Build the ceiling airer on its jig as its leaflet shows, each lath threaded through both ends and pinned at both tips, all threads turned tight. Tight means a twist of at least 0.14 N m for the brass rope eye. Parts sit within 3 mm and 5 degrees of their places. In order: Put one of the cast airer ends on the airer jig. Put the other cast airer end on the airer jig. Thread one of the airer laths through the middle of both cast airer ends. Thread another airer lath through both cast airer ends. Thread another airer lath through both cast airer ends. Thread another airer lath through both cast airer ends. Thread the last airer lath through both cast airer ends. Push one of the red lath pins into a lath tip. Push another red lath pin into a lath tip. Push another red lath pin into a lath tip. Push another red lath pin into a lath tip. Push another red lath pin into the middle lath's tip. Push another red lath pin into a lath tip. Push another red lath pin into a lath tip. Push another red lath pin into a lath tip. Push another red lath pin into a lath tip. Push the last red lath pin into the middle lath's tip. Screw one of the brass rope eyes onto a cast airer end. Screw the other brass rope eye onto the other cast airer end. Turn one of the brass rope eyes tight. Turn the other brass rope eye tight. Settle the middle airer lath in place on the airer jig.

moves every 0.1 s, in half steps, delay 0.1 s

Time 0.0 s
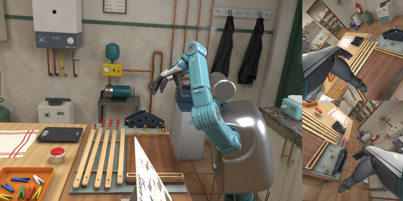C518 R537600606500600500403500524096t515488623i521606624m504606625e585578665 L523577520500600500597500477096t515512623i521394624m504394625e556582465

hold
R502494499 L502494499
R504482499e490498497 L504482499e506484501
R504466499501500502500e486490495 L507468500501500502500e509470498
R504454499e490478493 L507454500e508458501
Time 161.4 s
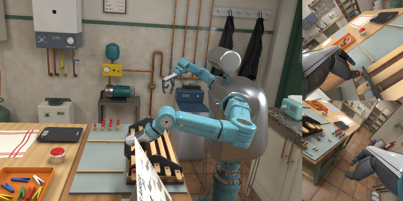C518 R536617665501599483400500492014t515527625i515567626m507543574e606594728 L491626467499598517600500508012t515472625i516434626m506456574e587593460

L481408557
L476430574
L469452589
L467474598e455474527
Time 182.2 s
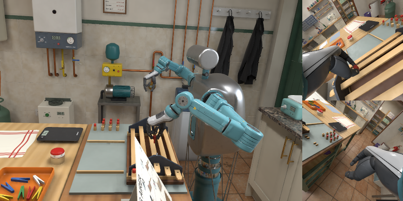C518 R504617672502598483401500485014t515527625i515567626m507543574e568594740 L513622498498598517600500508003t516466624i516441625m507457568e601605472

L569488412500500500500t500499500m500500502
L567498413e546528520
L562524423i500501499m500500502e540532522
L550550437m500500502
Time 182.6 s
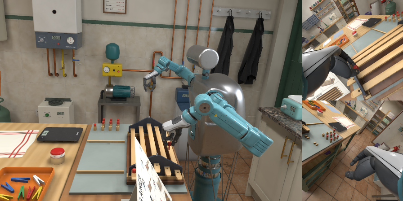C518 R504617672502598483401500485014t515527625i515567626m507543574e568595740 L528620480498598518600501508003t515467625i516441626m507457570e613611476

L531566459
L515566481i500501500
L505550494m500500501
L502530499e506512508
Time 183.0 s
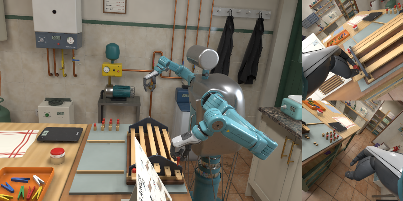C518 R504617672502599483401500485014t515527625i515567626m507543574e568595740 L535632470498598518600500508004t515467625i516440625m507457571e621617481

L500512500t500499500
hold
hold
hold
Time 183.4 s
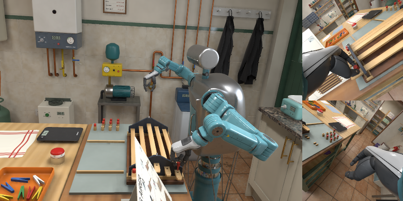C518 R504617672502599483401500485014t515527625i515567626m507543574e568594740 L536636470499598517600500508004t515467625i516440626m507457572e622618482

L500500500
hold
hold
L500510497m500500501
L501520494
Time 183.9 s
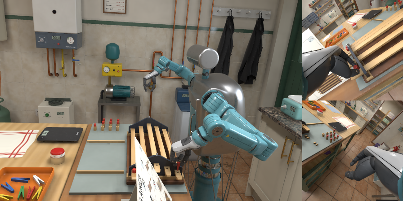C518 R504617672502599483401500485014t515527625i515567626m507543574e568594740 L536636470499598517600500508004t515467625i516440626m507457572e622618482

L501528494
L500528497
L500524500
L500518500
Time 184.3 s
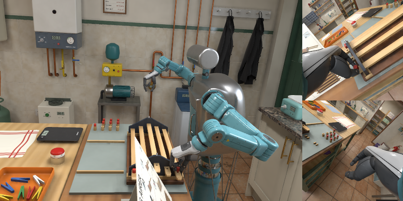C518 R504617672502599483401500485014t515527625i515567626m507543574e568594740 L536641469499598518600500508004t515467625i516440626m507457573e623619483

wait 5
Lt500499500i500501500
Lt501500500i500501500
Lt500501500i500499500
Lt500502500i500498500
Lt500503500i500497500
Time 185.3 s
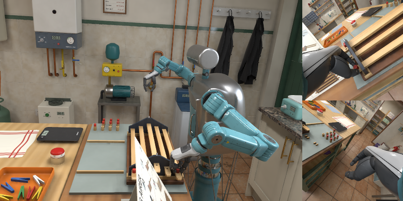C518 R504617672502599483401500485014t515527625i515567626m507543574e568594740 L536643469499598517600500508005t516468625i516440626m507457573e624619484

Lt500504500i500496500
Lt500504500i500496500
Lm500500501
hold
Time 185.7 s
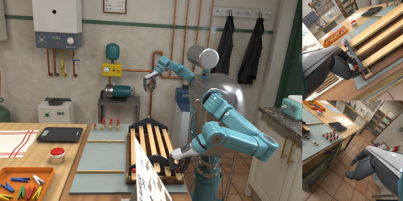C518 R504617672502599483401500485014t515527625i515567626m507543574e568594740 L536643469499598517600500508011t515472625i516435626m507457573e624619484

Li499499500
L500490500
L500470500e490496493
L498440501t500499500e485488487
L496414505e473476478
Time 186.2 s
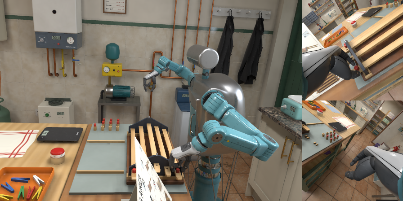C518 R504617672502599483401500485014t515527625i515567626m507543574e568594740 L536640469499598517600500508012t515473625i515434626m507457574e623619483

L493398513e464468472
L487394523e457464470
L479398536e449460469
L472408549e443460471
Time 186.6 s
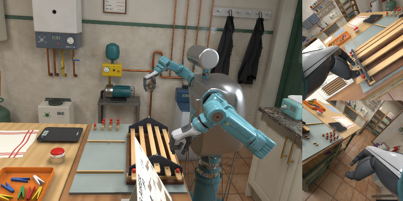C518 R504617672502599483401500485014t515527625i515567626m507543574e568594740 L534620472498598517600500508011t515472625i515434626m507457574e616613478

L463424566e442458474
L455442580e441460479
L449466589e439466483
L446484594
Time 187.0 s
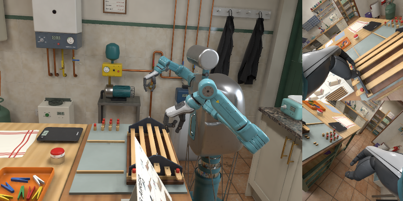C518 R504617672502599483401500485014t515527625i515567626m507543574e568595740 L527604485499599517600500508011t515472625i515434626m507457574e604605472

L446502597
L446514597
L446522594
L446528594
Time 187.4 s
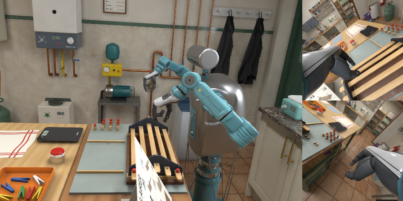C518 R504617672502599483401500485014t515527625i515567626m507543574e568594740 L515603505499599517600500508011t515472625i515434626m507457574e592597470

L446530594
L446530594
L448528593
L448528593500500500500e408468528
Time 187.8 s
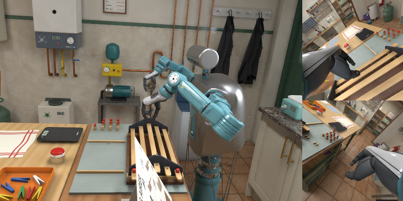C518 R504617672502599483401500485014t515527625i515567626m507543574e568594740 L504609525499599517600500508011t515472625i515434626m507457574e576591471

L448530593
L446528594
L446530594
L446530594
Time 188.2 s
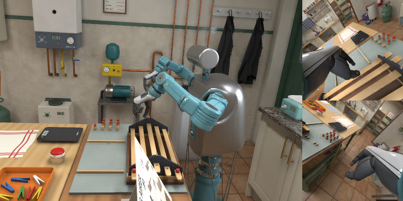C518 R504617672502599483401500485014t515527625i515567626m507543574e568594740 L492615545499599517600499508011t515472625i515434626m507457574e555585478

L446528591e411488565
L446528591e418490570
L448528593e423494577
L446530594e428502580
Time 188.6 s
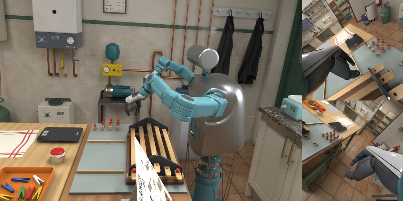C518 R504617672502599483401500485014t515527625i515567626m507543574e568594740 L481621564499599517600499508011t515472625i515434626m507457574e536582491

L445528592e434506585
L446530591e443508586
L446528591e449512589
L446528591e456512594
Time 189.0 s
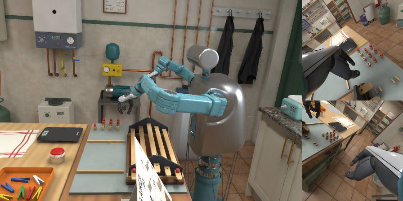C518 R504617672502599483401500485014t515527625i515567626m507543574e568594740 L470627584500599517600499508011t515472625i515434626m507457574e521583509

L452534579
L467542555
L480540530
L490530510
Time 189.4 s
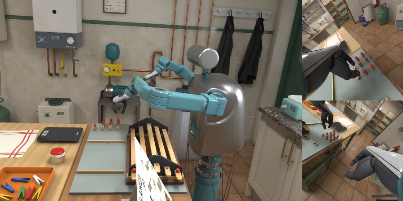C518 R504617672502599483401500485014t515527625i515567626m507543574e568594740 L460635601500599517600499508011t515472625i515434626m507457574e514587526

L496518501
hold
hold
hold
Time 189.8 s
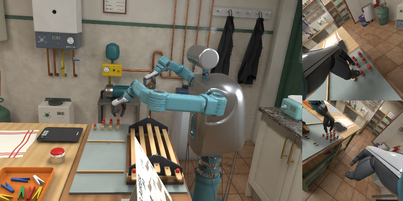C518 R504617672502599483401500485014t515527625i515567626m507543574e568594740 L459639602499599517600500508011t515472625i515434626m507457574e513590528

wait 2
L499518498
L499538498
L499550498
L499546498
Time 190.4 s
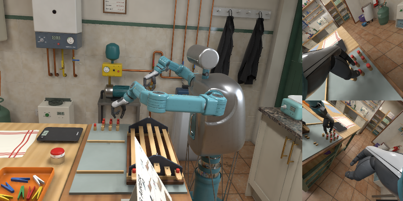C518 R504617672502599483401500485014t515527625i515567626m507543574e569594740 L459643602499599517600500508011t515472625i515434626m507457574e513592528

L500536500e500514497
L500522500e500506500
L500510500e500502500
hold
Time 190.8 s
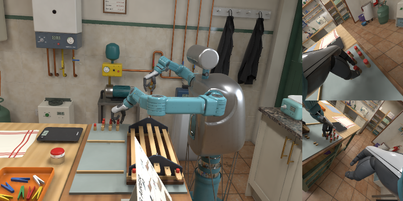C518 R504617672502599483401500485014t515527625i515567626m507543574e568594740 L459650602499599517600500508011t515472625i515434626m507457574e513595528

hold
L500500500t500496500i501504500
Lt500494499i501505499
Lt501483495i502516495m500500498
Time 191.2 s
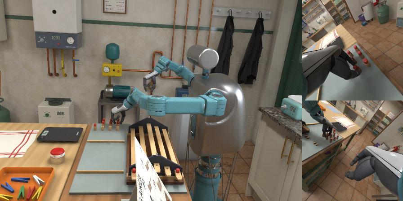C518 R504617672502599483401500485014t515527625i515567626m507543574e568594740 L459651602499599517600500508009t515470625i516436626m507457574e513595528

Lt500496499i500504499m499500500
L500496500t501489497i502510497m500500498
L500480500t502483494i503517494m500500497
L502458499t502482493
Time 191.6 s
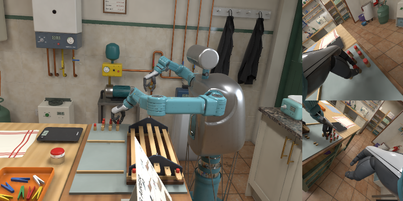C518 R504617672502599483401500485014t515527625i515567626m507543574e568594740 L459650602499599517600500508001t515465624i516441625m506457573e513595528

L507442487t501484494i502515494m500500497
L514436469t501488496i502512496m500500497
L527448439t501490497i502510497m500500497e523470437
L540464417t501492497i501509497m500500497e534476416
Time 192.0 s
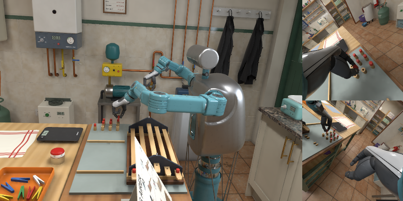C518 R504617672502598483401500485014t515527625i515567626m507543574e568594740 L461639597498598517600500508001t515464624i516441625m507457569e514590524

L547474404t501493498i501508498m500500497e546486402
L549476402t500495498i500506498m500500497e554488403
L549476402t501495499m500500497e561492408
L548476401t500496499i500504499m500499498e567496413
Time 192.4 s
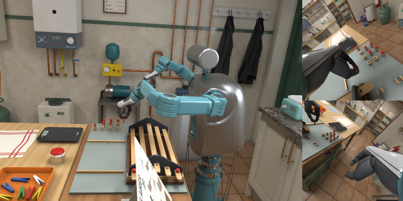C518 R504617672502598483401500485014t515527625i515567626m507543574e569594740 L471633578498598517600501508002t515465624i516441625m507456565e523587505

L548476401e577498413
L548476401m500499500e583500421
L549476402m500500501e590504426
L549476402t501497499i501504499m500500502e596510432
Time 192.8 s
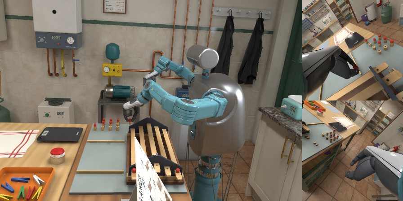C518 R504617672502598483401500485014t515527625i515567626m507543574e569594740 L481627557498598517600500508003t515466624i516440625m507455564e539586488

L546476402i501503499m500500503e598512443
L546476402t500498500i500502499m500500503
L548476401m500501503
L547476404t500495499i500505499
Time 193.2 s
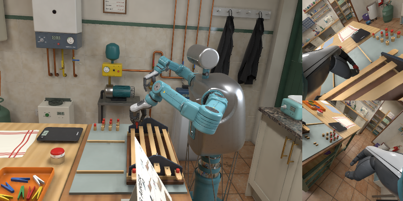C518 R504617672502598483401500485014t515527625i515567626m507543574e569594740 L491622536498598517600500508003t515466624i516440625m507456567e560589475

L546474402500500500500i501506499m500500499
L546474402i501505499
L548476401t501496499i501504499
L549476402t500497499i500503499m500500501e576528497
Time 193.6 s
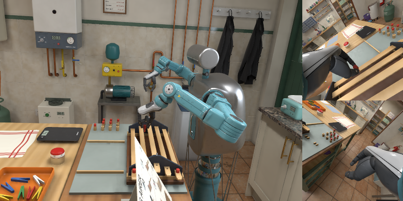C518 R504617672502598483401500485014t515527625i515567626m507543574e569594740 L501617516498598518600501508002t515466624i516440625m507456566e581594470

L547476404t501498499i500502499e567530502
L546476402t500499500m500500503e555526506
L546476402i500501500e546522508
L549482402t500497500i500502500m499500503e540520507
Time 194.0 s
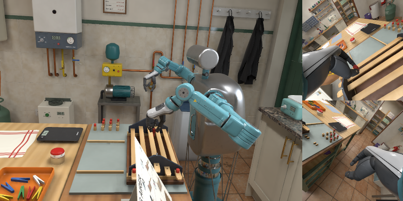C518 R504617672502599483401500485014t515527625i515567626m507543574e568594740 L511612495498598518600501508003t515467624i516440625m507456568e596600471

L547500404m499500501e540522510
L544520406e541522511
L536554422t500498499e547522515
L528578444m500500501e546524518
